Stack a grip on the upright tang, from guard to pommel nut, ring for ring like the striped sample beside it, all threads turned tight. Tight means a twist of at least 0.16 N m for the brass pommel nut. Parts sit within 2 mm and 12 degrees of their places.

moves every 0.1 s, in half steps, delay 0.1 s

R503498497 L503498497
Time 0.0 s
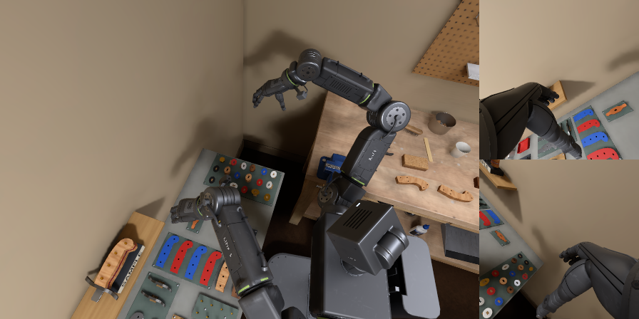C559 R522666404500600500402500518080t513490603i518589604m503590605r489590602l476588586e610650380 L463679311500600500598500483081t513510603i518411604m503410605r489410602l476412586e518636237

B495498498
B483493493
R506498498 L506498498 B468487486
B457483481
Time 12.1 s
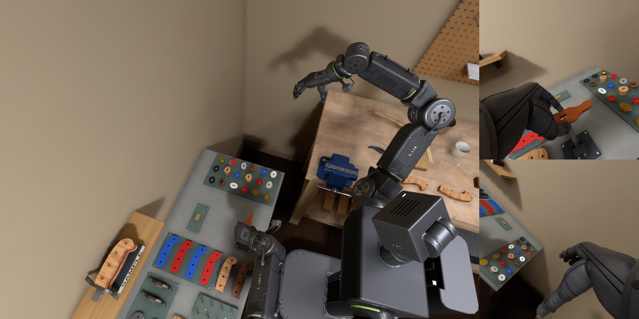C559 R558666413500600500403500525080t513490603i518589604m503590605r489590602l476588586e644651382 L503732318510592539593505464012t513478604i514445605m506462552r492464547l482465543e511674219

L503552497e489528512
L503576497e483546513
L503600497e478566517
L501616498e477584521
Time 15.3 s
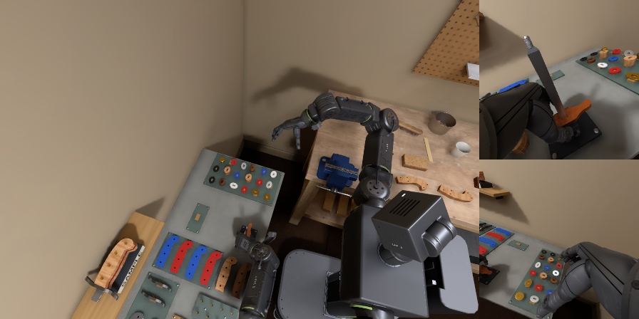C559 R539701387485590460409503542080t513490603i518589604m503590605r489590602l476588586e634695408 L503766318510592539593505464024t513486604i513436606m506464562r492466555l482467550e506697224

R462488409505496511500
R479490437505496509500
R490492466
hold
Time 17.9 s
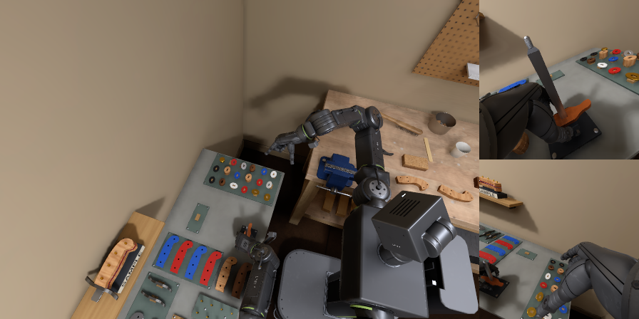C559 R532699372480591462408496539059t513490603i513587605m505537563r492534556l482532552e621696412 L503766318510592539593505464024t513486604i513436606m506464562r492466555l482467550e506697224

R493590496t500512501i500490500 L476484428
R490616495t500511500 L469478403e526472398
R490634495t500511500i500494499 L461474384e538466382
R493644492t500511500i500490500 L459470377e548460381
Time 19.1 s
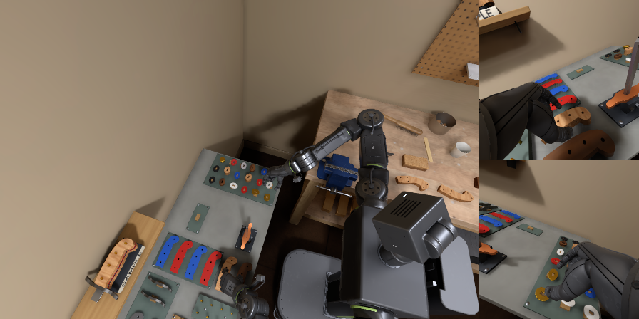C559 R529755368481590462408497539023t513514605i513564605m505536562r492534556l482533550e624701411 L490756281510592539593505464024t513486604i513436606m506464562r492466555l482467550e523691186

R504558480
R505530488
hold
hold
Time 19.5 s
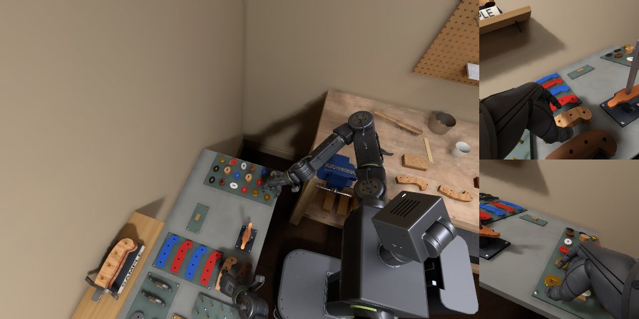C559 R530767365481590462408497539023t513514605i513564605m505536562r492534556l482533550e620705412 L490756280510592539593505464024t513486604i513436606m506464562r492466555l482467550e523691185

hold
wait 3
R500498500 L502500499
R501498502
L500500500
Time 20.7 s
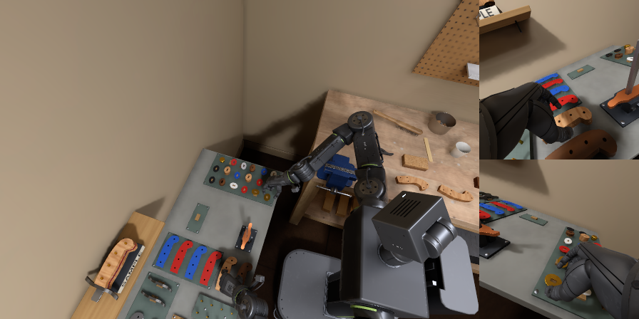C559 R530767365481591462408497539023t513514605i513564605m505536562r492534556l482533550e620705412 L490756281510592539593505464024t513486604i513436606m506464562r492466555l482467550e523691186

R489538503
R490542503500502500500
R494536502
R498526501t499504500i500497500
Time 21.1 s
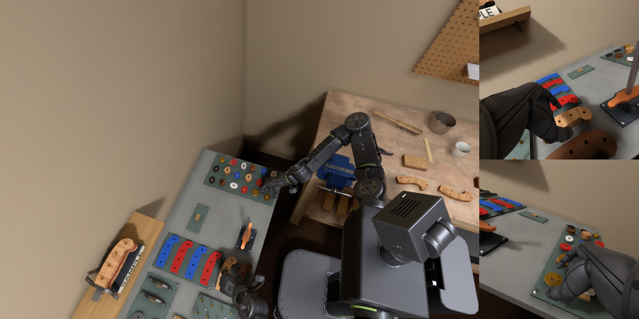C559 R528772366481591462408497539023t513514605i512564605m505537562r492534556l482533550e617707412 L489756281510592539593505464024t513486604i513436606m506464562r492466555l482467550e523691186

R501514498t499506500i500495500
Rt500506500i500495500
Rt500506500i500495500
Rt500505500i500495500
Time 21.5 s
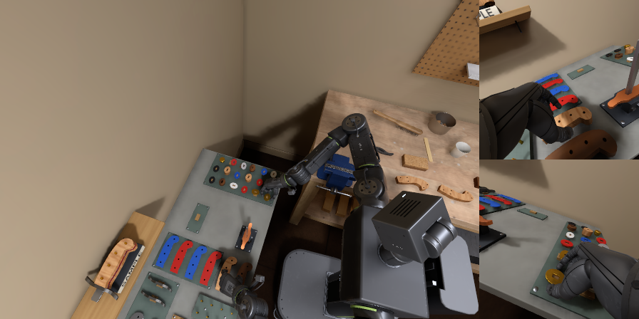C559 R528775366480591462408497540017t512519605i513560605m505536562r492534556l482533550e615708412 L490756281510592539593505464024t513486604i513436606m506464562r492466555l482467550e523691186

Rt500502500i500498500
Rt501507498i501493498m500500499r500500499l500500499
Rt501512496i502487496m500500497r500500497l500500498
Rt501515495i502485495l501500498
Ri502486496m500500497l501500498
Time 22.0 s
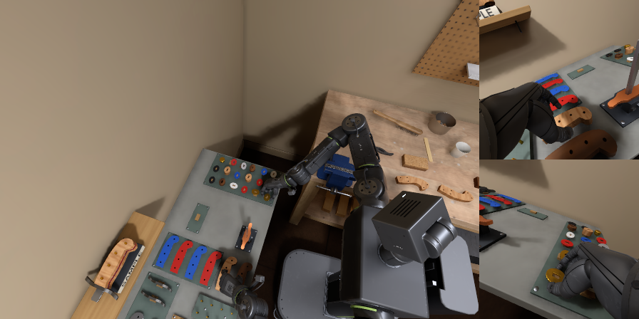C559 R528776365480591462408497540013t513521605i513558605m505536561r492534554l482533549e615708412 L490756281510592539593505464024t513486604i513436606m506464562r492466555l482467550e523691186

Rt501516496m500500497r500500498l501500498
R499494496r500500498
R495476489m500500497r500500498l500500498
R487452477500498500500
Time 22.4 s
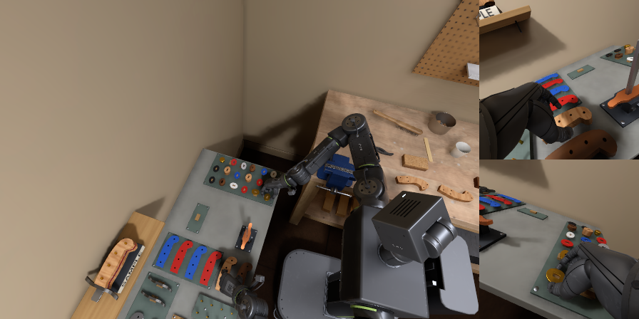C559 R528775365480591462408497540013t512522604i513558605m505537557r492534552l483533547e615708412 L490756281510592539593505464024t513486604i513436606m506464562r492466555l482467550e523691186

R475426459t502515496m500500497r500500498l500500498
R463406440500496500500
R455394426500496500500
R452390416499494498500m500501499r500501498l500501499e410502500
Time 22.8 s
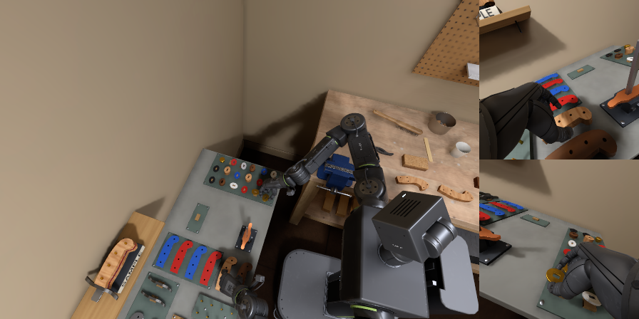C559 R524767361481591462408497539013t512522604i513558605m505537554r492534550l482533545e612708413 L490756281510592539593505464024t513486604i513436606m506464562r492466555l482467550e523691186

R449390413499494498500e391498493
R448392411499494498500e381494488
R446394410500494500500e372488478
R445396408500494500500e367478469
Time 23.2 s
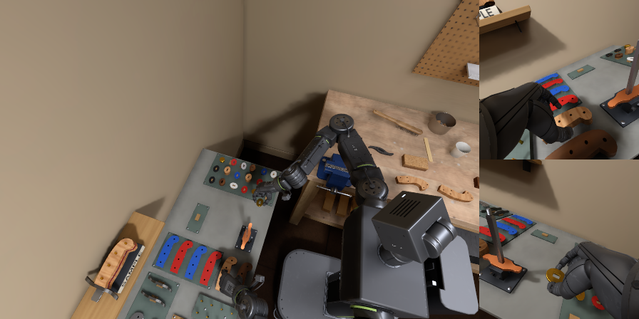C559 R516750348483591462407498537013t513522604i513558605m505537553r492534548l482534544e598709412 L489756281510592539593505464024t513486604i513436606m506464562r492466555l482467550e523691186

R444400404500494500500e365470459
R444406404m500500499r499501499l500501499e371450453 Le499500502
R449424413500496500500e389442450
R457444427e413438455
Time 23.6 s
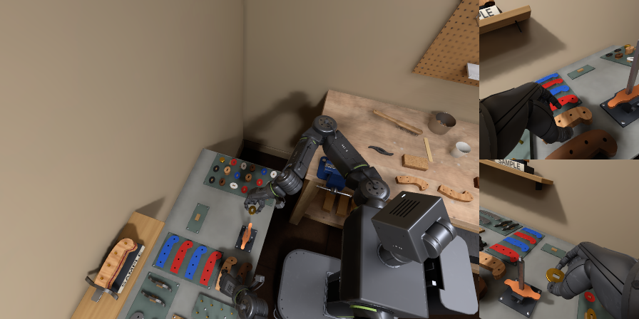C559 R507735334484591461406498534013t513522604i513558605m505538553r492535548l482534544e578705407 L489756281510592539593505464024t513486604i513436606m506464562r492466555l482467550e523691186

R473466452
hold
R497492490
hold
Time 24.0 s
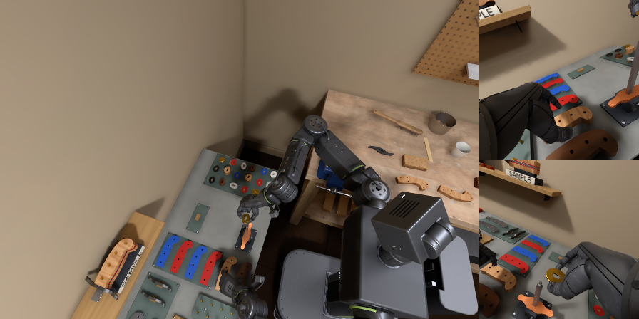C559 R502728325485591461406498533013t513522604i513558605m505537552r491535547l482535543e567697401 L489756280510592539593505464024t513486604i513436606m506464562r492466555l482467550e523692186

hold
R502498499
R503500497
R506504486e493490496
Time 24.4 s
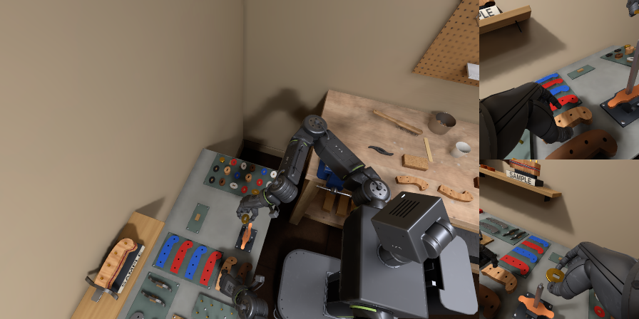C559 R502728324485591461406498533013t513522604i513558605m505537552r491535547l482535543e566697401 L489756280510592539593505464024t513486604i513436606m506464562r492466555l482467550e523692186

R508512472499500498500e481482487
R511516467e478478484
R509518468e478480484
R508514479e486482488
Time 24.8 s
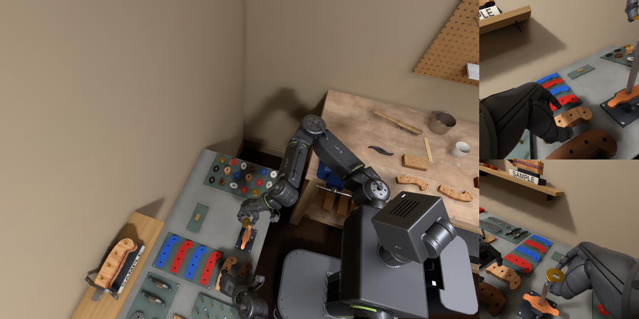C559 R503730321485591461406499533013t513522604i513558605m505537552r491535547l482535543e564695399 L489756280510592539593505464024t513486604i513436606m506464562r492466555l482467550e523691186

R505510488e491484490
Rt503515496r500501500e497488497
hold
hold
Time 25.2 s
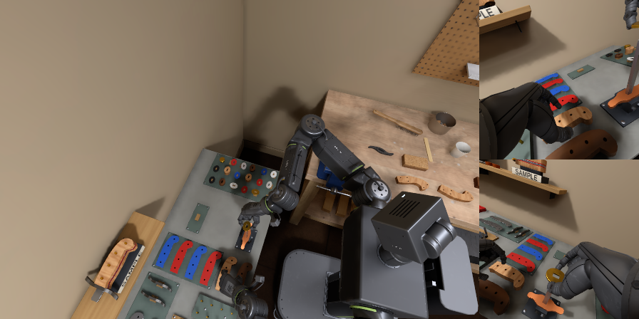C559 R503731319485591461406499533013t513522604i513558605m505537552r491536547l482535543e563692398 L489756280510592539593505464024t513486604i513436606m506464562r492466555l482467550e523691186

hold
hold
R502500501500498500500
R505502503502494501500
R505506503
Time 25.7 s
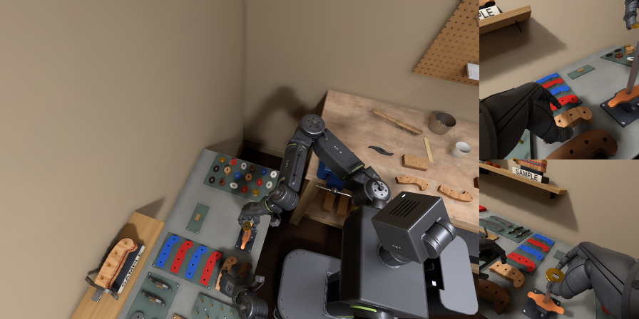C559 R503731319486591461406499533013t514521604i513558605m505537552r491536547l482535543e563692398 L489756280510592539593505464024t513486604i513436606m506464562r492466555l482467550e523691186

R504512501
R502518501
R502526499
R502536499
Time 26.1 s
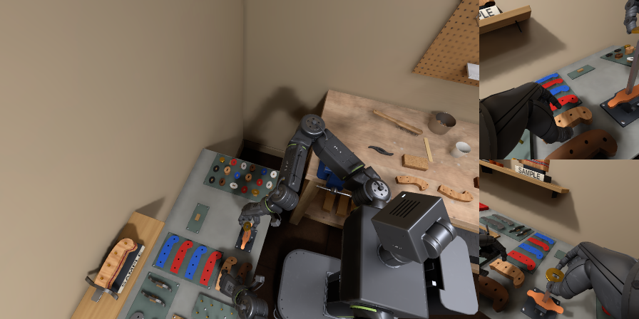C559 R503734319486591461405498531013t514521604i513558605m505537552r491536547l482535543e563693398 L490756280510592539593505464024t513486604i513436606m506464562r492466555l482467550e523691186

R502550499
R502572499
R502594501e493548498
R502612501t500515496
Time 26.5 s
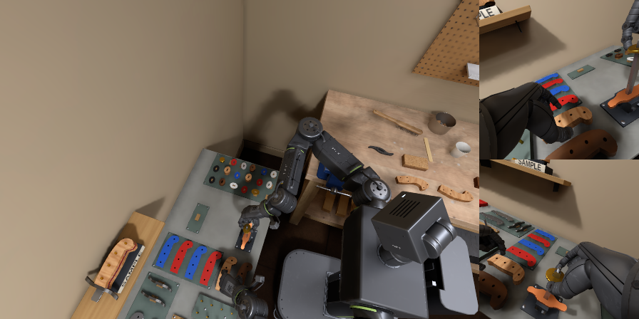C559 R503742319486591461405498531013t514521604i513558605m505537552r491536547l482535543e563697398 L490756280510592539593505464024t513486604i513436606m506464562r492466555l482467550e523691186

R504616501
R504604499
R504586501500500500500t501512497i501490498
R504562501t500504499i500496499
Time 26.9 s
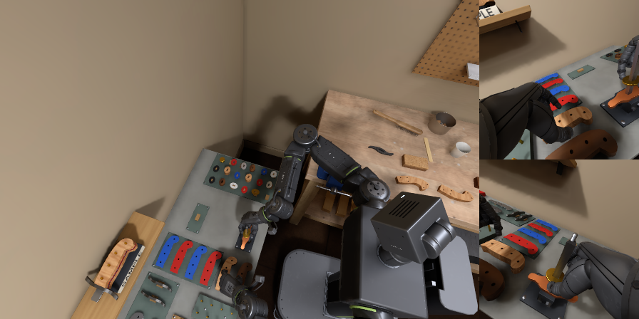C559 R503759319486591461405498531013t513521604i513558605m505537552r491536547l482535543e562706398 L489756280510592539593505464024t513486604i513436606m506464562r492466555l482467550e523692186

R504540501t501499500i500501500
R502522499t500498500
Rt500498500i500501500
Rt500498500i500502500
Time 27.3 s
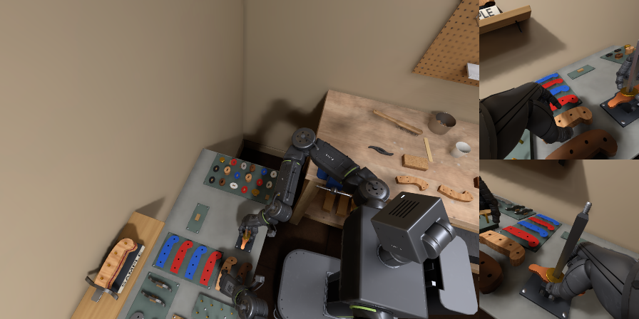C559 R503765319486591461405499531016t514520604i513560605m505537552r491536547l482535543e562711397 L489756280510592539593505464024t513486604i513436606m506464562r492466555l482467550e523692186

Rt500496500i500504500
Rt500496500m500500501r500500501l500500501
Rt500496500i500502500m500499505r500498503l500500502
R501496504m500500506r500499503l500499502
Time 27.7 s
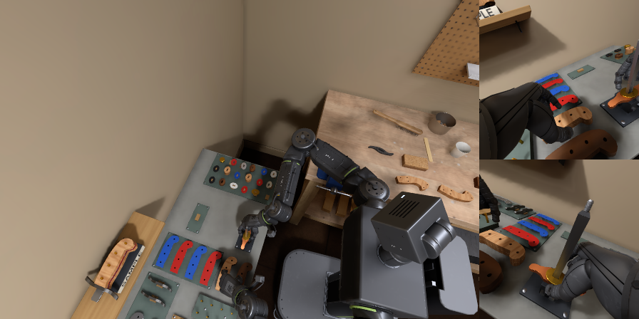C559 R503766319486591461405498531022t513516604i513563605m505537553r491536548l482535543e562712397 L489756280510592539593505464024t513486604i513436606m506464562r492466555l482467550e523692186

R498486521m500500506r500499505l501498504
R493474546t499500500m500500505r500499504l500499503e530472524
R482464580r500500503e551460537
R470462607m500500503r500500502l500500501e566456545
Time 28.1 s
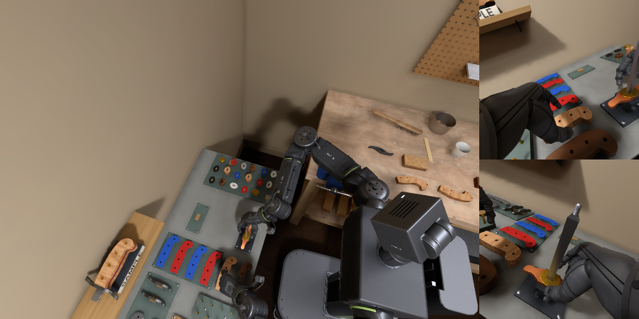C559 R502764322486591461405498530023t513514604i513563605m505537560r491534553l482533547e564710398 L489756280510592539593505464024t513486604i513436606m506464562r492466555l482467550e523692186

R458466625i500501500r500500502l501500501e569462542
R448470634499502502500m500500501l501500501e565464537
R445478638l500500501e554470528
R442484641l500500501e544480520
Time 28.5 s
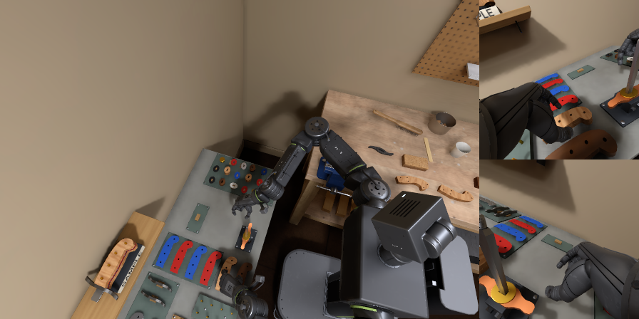C559 R496759341486591461405499531023t513515604i513564605m505537562r491534555l482533548e573704405 L490756281510592539593505464024t513486604i513436606m506464562r492466555l482467550e523691186

R442492641l500500501e529486514
R442500641501502502500e519492509
R441506639e506494505
R443514638501504502500e491498498
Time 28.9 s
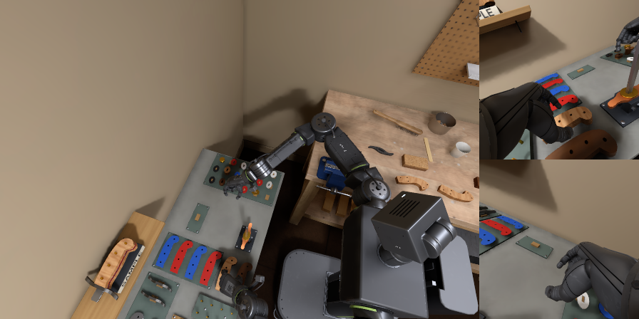C559 R486758362486591461405498531023t513515604i513564605m505537562r491534555l482533549e579701408 L490756281510592539593505464024t513486604i513436606m506464562r492466555l482467550e523691186

R443518636e481504493
R443524636501502504500e476514489
R445532636501502504500e464528484
R447536631
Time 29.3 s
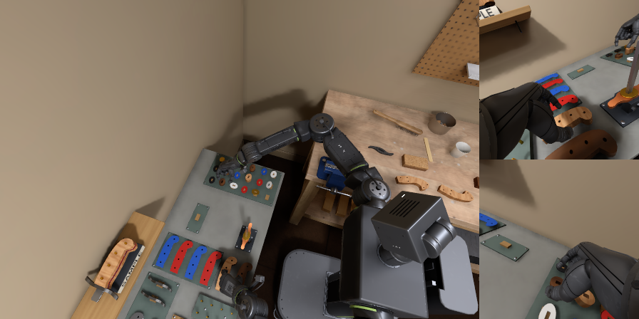C559 R477761383485591460405498532023t513515604i513564605m505537562r491534555l482533549e578701407 L489756281510592539593505464024t513486604i513436606m506464562r492466555l482467550e523691186

R455536614
R465532592501502502500
R480524558
hold
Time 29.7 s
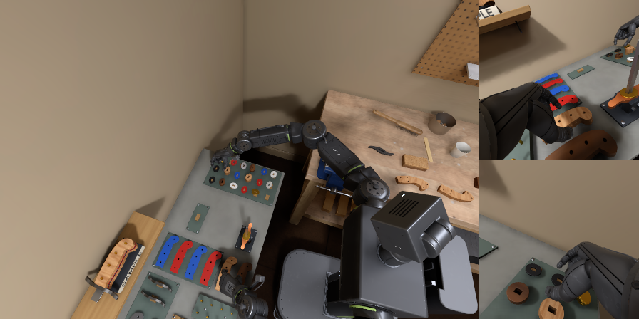C559 R470766401484590461406497533023t513515604i513564605m505537562r491534555l482533549e572708404 L489756281510592539593505464024t513486604i513436606m506464562r492466555l482467550e523692186

hold
hold
hold
hold
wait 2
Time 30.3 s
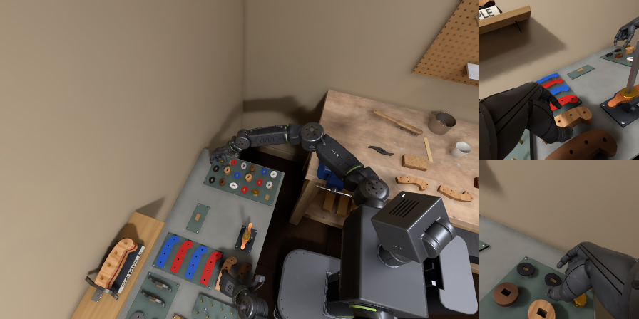C559 R469768403483590461406497533023t513515604i513564605m505537562r491534555l482533549e570710403 L489756281510592539593505464024t513486604i513436606m506464562r492466555l482467550e523692185

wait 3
R496508499
R489522499501502502500
R489534499
R492538500
R496532501
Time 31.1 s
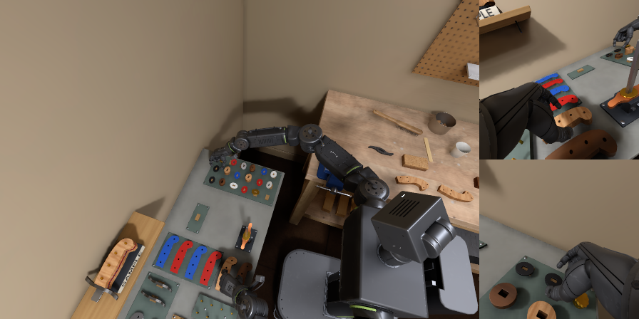C559 R468770403483590461406496533023t513515604i513564605m505537562r491534555l482533549e569712401 L490756281510592539593505464024t513486604i513436606m506464562r492466555l482467550e523692186

R500522500t500503500i500498500
R501512498t500505500i500496500
Rt500505500i500496500
Rt500505500i500496500
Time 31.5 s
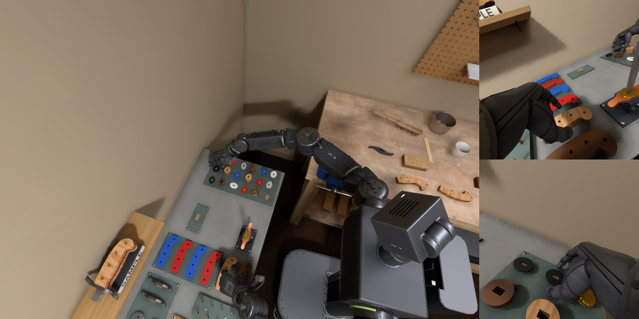C559 R467775403482590461406496534020t513517604i513563605m505537562r491534555l482533549e567715400 L490756281510592539593505464024t513486604i513436606m506464562r492466555l482467550e523692186

Rt500504500i500496500
Rt500504500i500496500
Rt500502500i500498500
Rt501507498i501493498m500500499r500500499
Rt501513496i501487496m500500497r500500497l501500498
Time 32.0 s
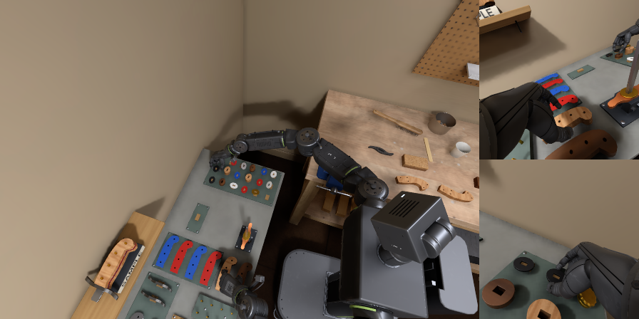C559 R467775403482590461406496534015t513521605i513559606m505537562r491534555l482533549e567715400 L490756281510592539593505464024t513486604i513436606m506464562r492466555l482467550e523692186

Rt501514496i502486496
Rt501515496i502486497m500500497
R503494495m500500497r500500498l500500498
R507476488r500500498
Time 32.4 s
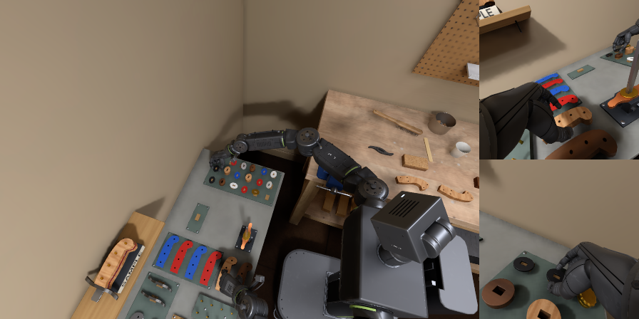C559 R467775403482590461406496534013t513522604i513558605m505537559r492534553l482533548e567715400 L489756281510592539593505464024t513486604i513436606m506464562r492466555l482467550e523692186

R513452473i501486496m500500497r500500498l500500498
R524426447e529438527
R535412421m500500498r500500498l500501498e540420530
R544406401m500500498
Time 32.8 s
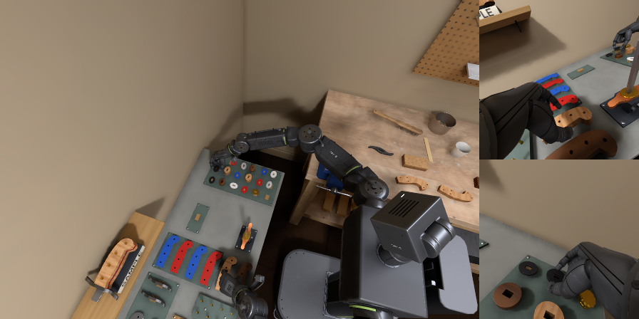C559 R468770400482590461406496534013t512522604i513558605m505537556r492534550l482533546e570711402 L489756281510592539593505464024t513486604i513436606m506464562r492466555l482467550e523692185

R550408389
R554414380499498498500m500501498r500501498l500501498
R555418377
R556424375
